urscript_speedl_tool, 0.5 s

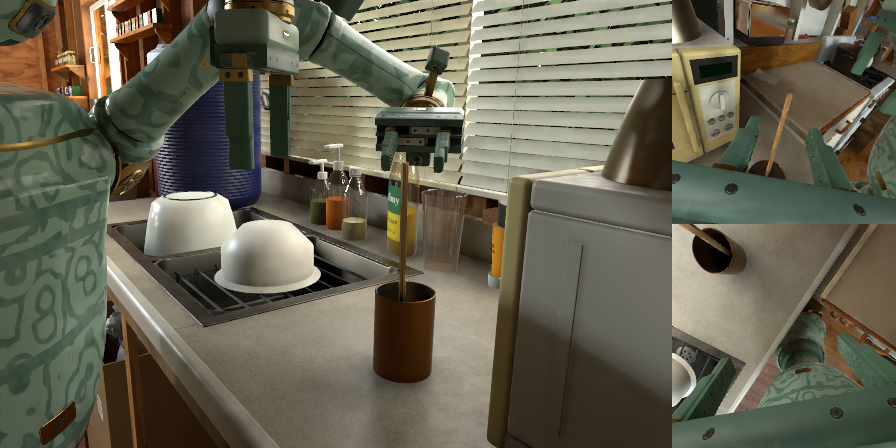R -71 48 510, 0 100 0, -18 0 -98, 110. L 90 67 608, -21 32 -92, -97 0 22, 49. Camera 320, 0 23 97, 100 -1 0

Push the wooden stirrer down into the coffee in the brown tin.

speedl(in_tool([0.000, 0.000, 0.000, 0.00, 0.00, 0.00]), a=5) # right
rq_move(0) # right
speedl(in_tool([0.007, 0.001, -0.031, 0.00, 0.00, 0.00]), a=5) # left
rq_move(141) # left
